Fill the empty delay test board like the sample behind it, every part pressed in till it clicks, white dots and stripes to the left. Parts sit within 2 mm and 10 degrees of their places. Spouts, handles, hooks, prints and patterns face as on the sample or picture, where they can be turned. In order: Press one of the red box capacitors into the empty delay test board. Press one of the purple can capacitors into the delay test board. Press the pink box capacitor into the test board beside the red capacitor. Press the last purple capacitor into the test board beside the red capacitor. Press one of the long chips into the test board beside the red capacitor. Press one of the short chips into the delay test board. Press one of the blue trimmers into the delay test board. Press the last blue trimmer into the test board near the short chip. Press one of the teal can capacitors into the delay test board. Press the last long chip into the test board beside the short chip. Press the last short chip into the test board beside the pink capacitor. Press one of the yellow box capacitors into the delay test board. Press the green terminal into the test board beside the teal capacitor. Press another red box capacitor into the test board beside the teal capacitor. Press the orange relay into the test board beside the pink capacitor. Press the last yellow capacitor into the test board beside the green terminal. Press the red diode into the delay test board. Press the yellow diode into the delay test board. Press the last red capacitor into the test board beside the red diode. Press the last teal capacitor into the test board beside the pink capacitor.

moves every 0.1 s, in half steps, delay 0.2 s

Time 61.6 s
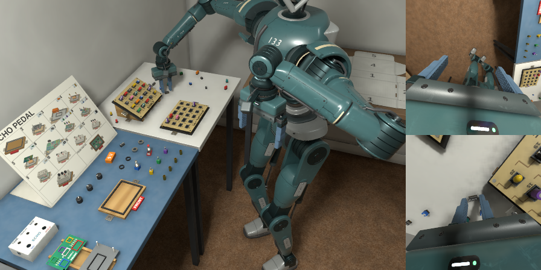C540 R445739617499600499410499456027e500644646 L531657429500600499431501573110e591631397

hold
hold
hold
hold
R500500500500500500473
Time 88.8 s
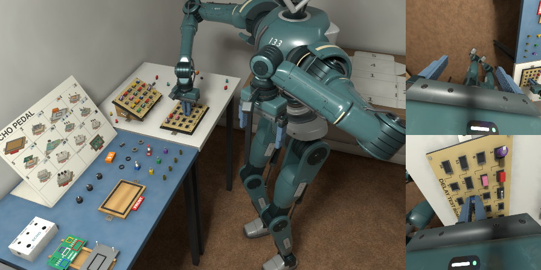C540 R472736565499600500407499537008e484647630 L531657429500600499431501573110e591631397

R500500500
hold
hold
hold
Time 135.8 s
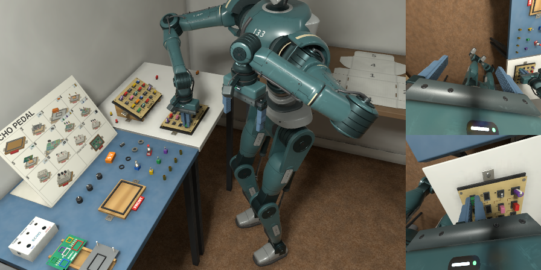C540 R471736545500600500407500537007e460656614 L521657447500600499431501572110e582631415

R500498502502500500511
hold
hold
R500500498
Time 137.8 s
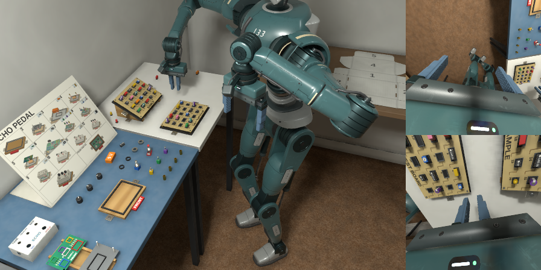C540 R456723601499600501404499528018e489642664 L521657447500600499431501572110e582631415

R457512596502494500500
R457514594
R455514592500496502500
R453516592500496502500
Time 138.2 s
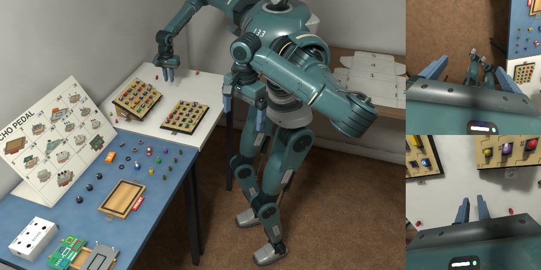C540 R447725621499600501403499525018e498642669 L521657447500600499431501572110e582631415

R451518590502496500500
R450520584502494500500e484500495
R449520574e477498488
R451518556500496502500
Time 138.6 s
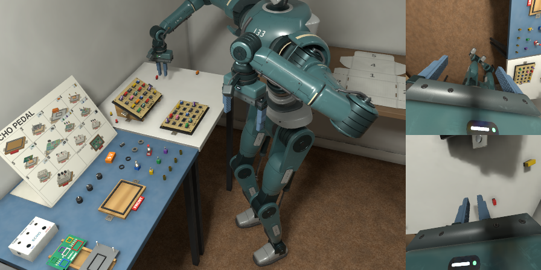C540 R437729641499600501403498523018e498642669 L521657447500600499431501572110e582631415

R459516534
R474510516
hold
hold
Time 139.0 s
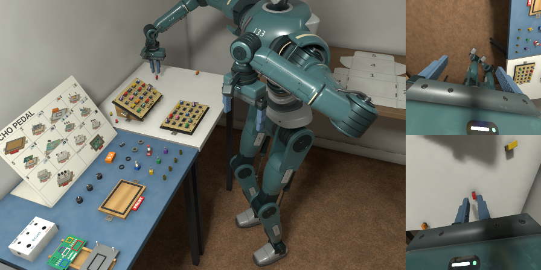C540 R428733652498600501402498520018e492643666 L521657447500600499431501572110e582631415

hold
hold
hold
hold
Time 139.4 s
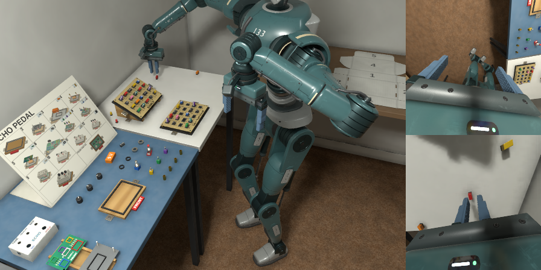C540 R427733652498600501402498520018e492643666 L521657447500600499431501572110e582631415

hold
R508514499498502498500
R514528499496506496500
R512530499
R504524500
R500518498
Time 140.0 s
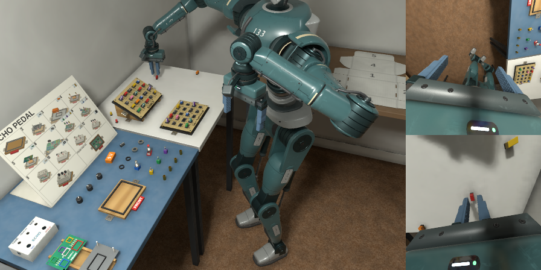C540 R429737652500600500403500523018e492644665 L521657447500600499431501572110e582631415

R500514500
hold
hold
R500500500
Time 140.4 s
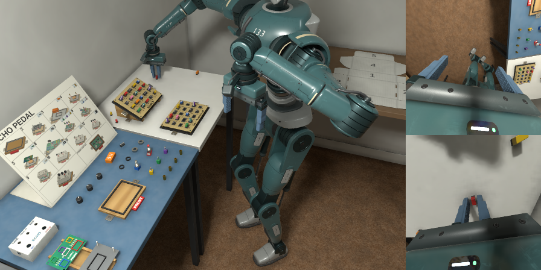C540 R429740652500600500403500523018e491645664 L521657447500600499431501572110e582631415

hold
R500500500500500500481
hold
hold
hold
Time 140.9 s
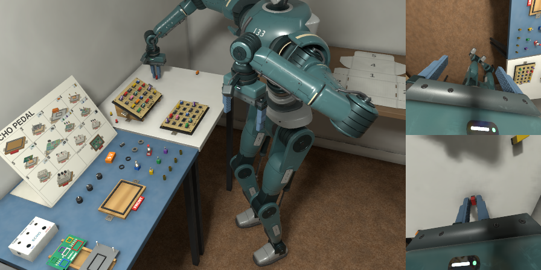C540 R429740652500600500403500523012e491645664 L521657447500600499431501572110e582631415

R502498496
R512490479500502500500
R522482460
R534480437500504500500
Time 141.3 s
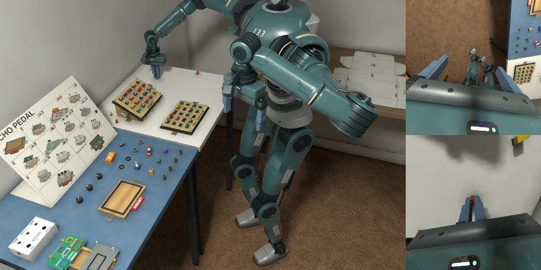C540 R430739650500600500403500523008e491645665 L521657447500600499431501572110e582631415

R544480420500504500500
R549482410500504500500
R551484406500504500500
R551486406500504500500
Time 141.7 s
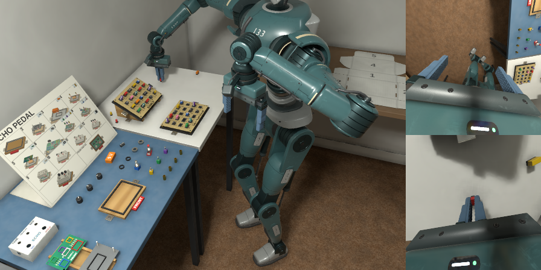C540 R438735636499600500403499526008e494644667 L521657447500600499431501572110e582631415

R551488406500504500500e481494490
R551490406500504500500
R551490406500504500500
R553490407500504498500
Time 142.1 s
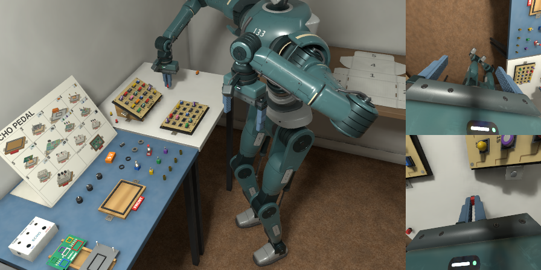C540 R450732613498600500404498529008e491643665 L521657447500600499431501572110e582631415

R551490406498504500500
R551492406498504500500
R553494405500506500500e443508446
R553494405e438506436
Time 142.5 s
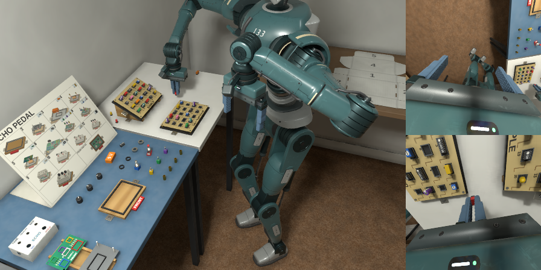C540 R461730593499600500405499531008e482645658 L521657447500600499431501572110e582631415

R551496404500504500500e439512426
R549498408498504500500e445518421
R546502414498504500500
R539508431500504500500
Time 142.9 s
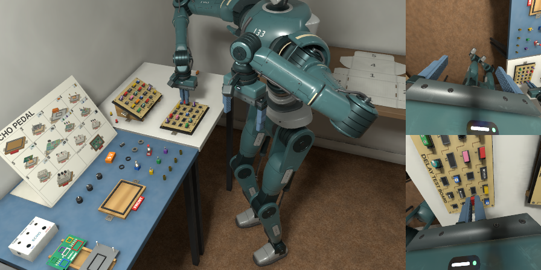C540 R472729573499600500406499534008e469647642 L521657447500600499431501572110e582631415

R531512449500504500500
R517508471
R505504490
hold
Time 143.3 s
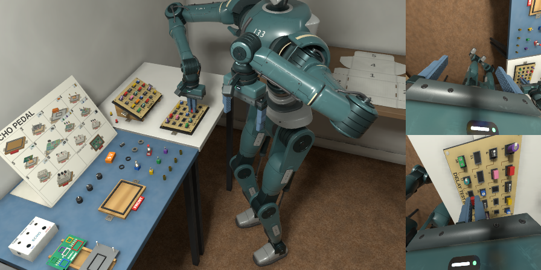C540 R478731562498600500407498537008e463652630 L521657447500600499431501572110e581631415

hold
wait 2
R502510500498500498500
R502522500
R502524500500502498500
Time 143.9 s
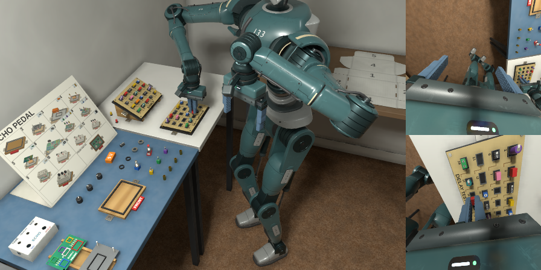C540 R478731562499600500407499536008e464652630 L521657447500600499431501572110e582631415

R500518500
R500516500
R500516500
R502522500
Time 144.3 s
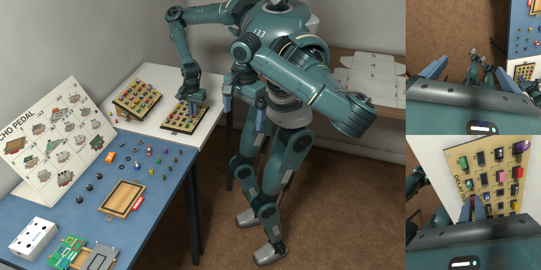C540 R479735562500600500407500537008e464654630 L521657447500600499431501572110e582631415

R502526500
R500514500
R500502500
R500500500
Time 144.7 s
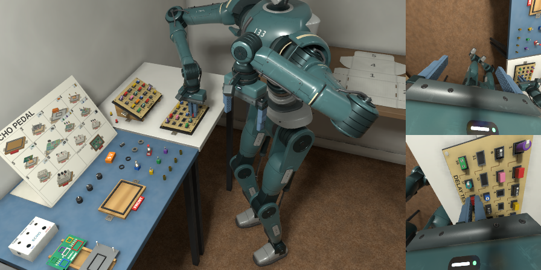C540 R479736562499600500407499537007e464655629 L521657447500600499431501572110e582631415

hold
hold
hold
R500500500500500500512
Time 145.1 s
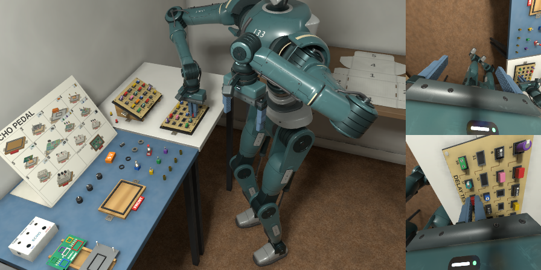C540 R479736562500600500407500537007e464655630 L521657447500600499431501572110e582631415

hold
hold
hold
R500496500
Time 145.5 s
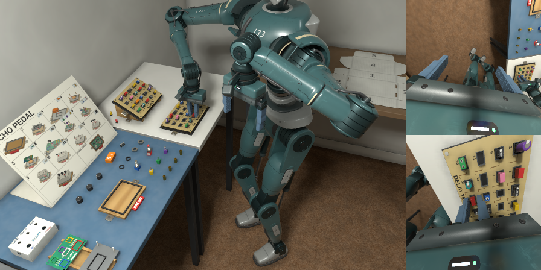C540 R479736562500600500407500537019e464655630 L521657447500600499431501572110e582631415

R500482500e498486500
R499468506e499474510
R501470536
R499480572
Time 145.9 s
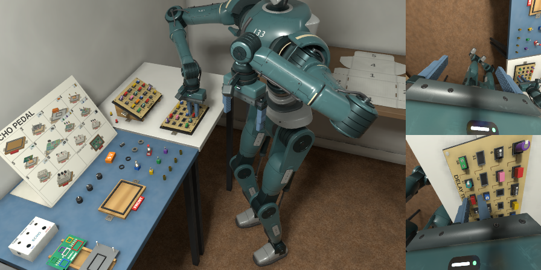C540 R479733562500600500407500537019e464652630 L521657447500600499431501572110e582631415

R499490598
R500496608
R500498610
R500498610502502502500
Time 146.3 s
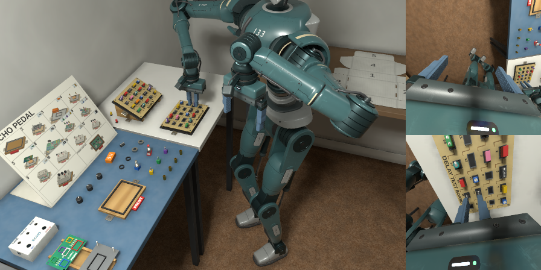C540 R479729578500600499407500537019e475647650 L521657447500600499431501572110e582631415

R500502612
R500504612
R502504611
R502504611
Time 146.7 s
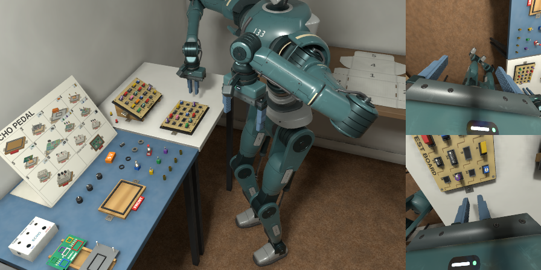C540 R479729601498600499408499538019e499644670 L521657447500600499431501572110e582631415

R500504610502502500500e612486530
R500506610e602490522
R502506609e591492515
R502508609e578488507
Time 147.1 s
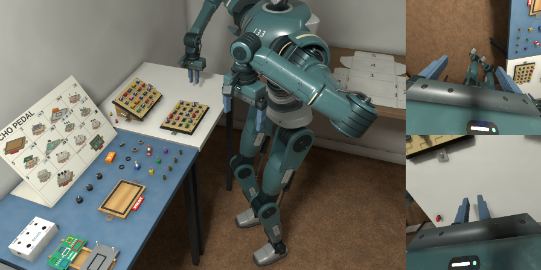C540 R479730625498600500408499539019e523640677 L521657447500600499431501572110e582631415

R500508606e558490499
R501510599502502500500e544492500
R501512580
R500512560
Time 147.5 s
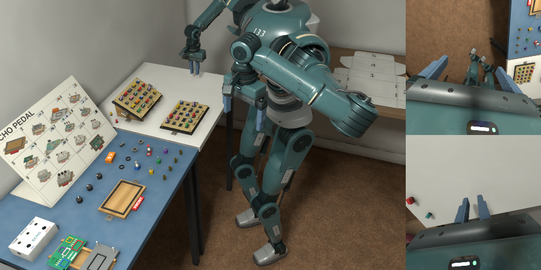C540 R479732648498600500408498540019e537638678 L521657447500600499431501572110e582631415

R499508534
hold
hold
hold
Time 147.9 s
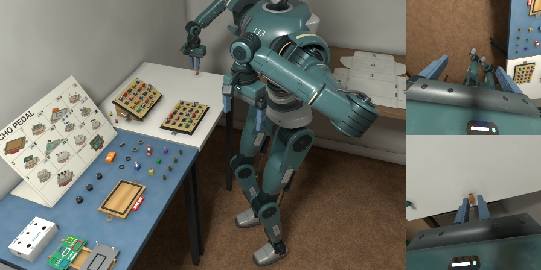C540 R479734658498600500408498540019e539638678 L521657447500600499431501572110e582631415

R500500500
R502502500
R510512503498504500500
R518522504496508498500
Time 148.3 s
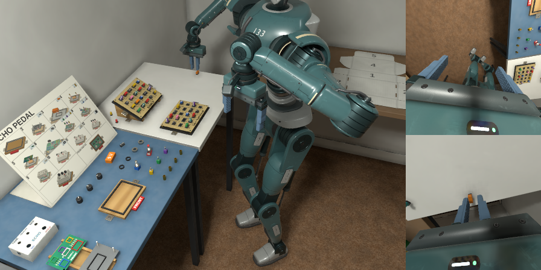C540 R479734658498600501408498540019e538638678 L521657447500600499431501572110e582631415

R516524503498508498500
R506520501
R502516500500500500500
R500512500
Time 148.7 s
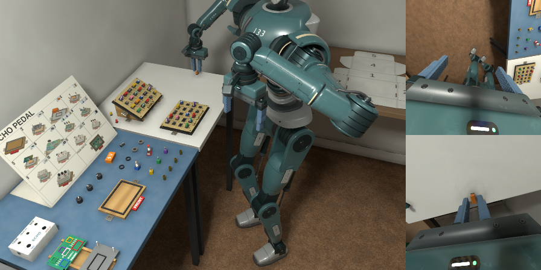C540 R482739659499600499410500544019e538638678 L521657447500600499431501572110e582631415

R500506500
hold
hold
R500500500500500500480
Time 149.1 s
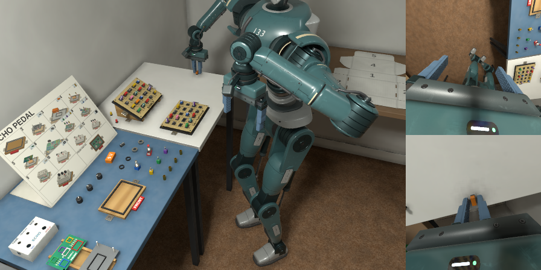C540 R482740659499600499410499544019e536638678 L521657447500600499431501572110e582631415

hold
hold
hold
hold
hold
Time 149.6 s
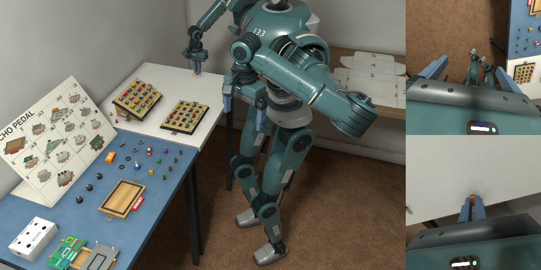C540 R482740659499600499410499544009e536638678 L521657447500600499431501572110e582631415

R497496488e502506500
R495488463e496508500
R492482439500498500500e486506501
R488480416e466506501
R485484400500498500500e446510497
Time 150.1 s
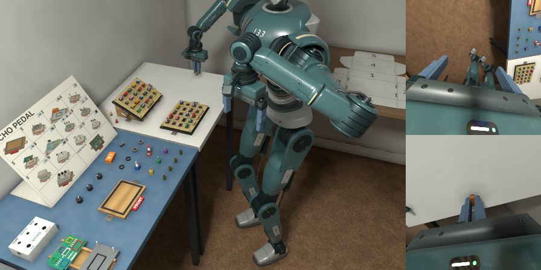C540 R481739654499600499410499544008e535639678 L521657447500600499431501572110e582631415

R484486394500498500500e430510495
R484488392500496500500e419510490
R484490392
R486490392
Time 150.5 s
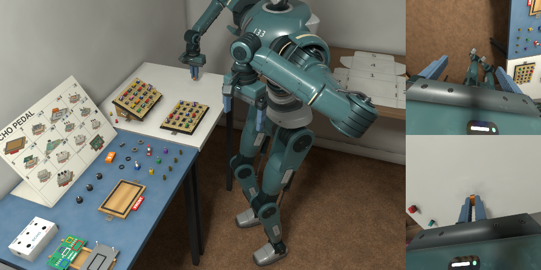C540 R478735633499600499409499542008e521641677 L521657447500600499431501572110e582631415

R486490392500498500500
R486492392
R484492392498498500500
R484492390498498500500e392508426
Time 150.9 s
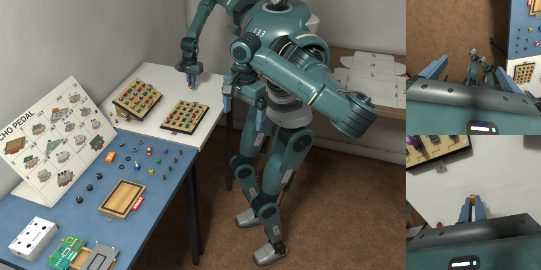C540 R475733610499600500408499540008e498643669 L521657447500600499431501572110e582631415

R486492390e397504416
R486492392500498502500e406502407
R486492392e421510404
R486494392498496500500e433514401
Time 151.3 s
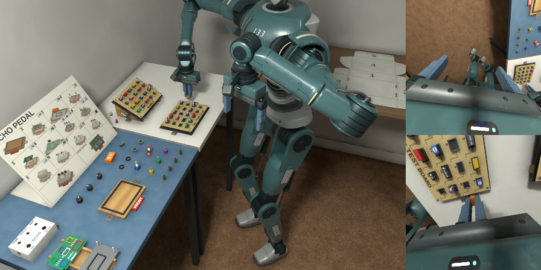C540 R472731590499600500408499539008e480644656 L521657447500600499431501572110e582631415

R488498396e445510404
R488500411
R493502429500498500500
R494504453
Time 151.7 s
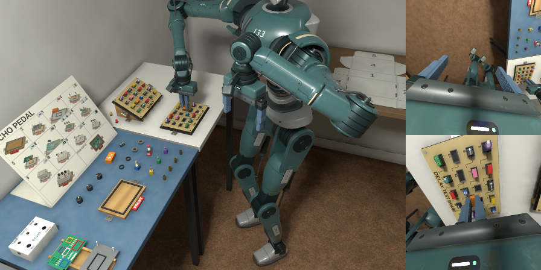C540 R469730565499600500407499537008e463647631 L521657447500600499431501572110e582631415

R496502478
hold
hold
hold
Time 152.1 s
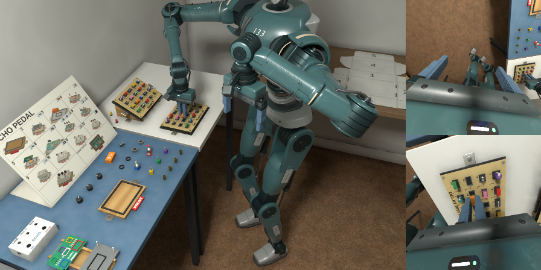C540 R467731556499600500407499537008e461648625 L521657447500600499431501572110e582631415

hold
R502512500
R504522500
R504524500
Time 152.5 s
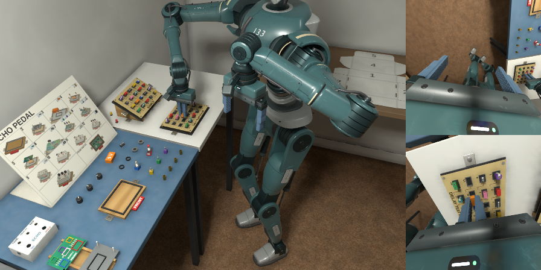C540 R467731556499600500407499537008e461648625 L521657447500600499431501572110e582631415

R500518502
R500516502
R500518500
R500522500
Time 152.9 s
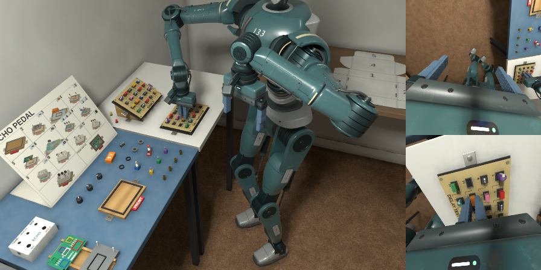C540 R468736557499600500407499537008e461651624 L521657447500600499431501572110e582631415

R500528500
R500514500
R500502500
R500498500
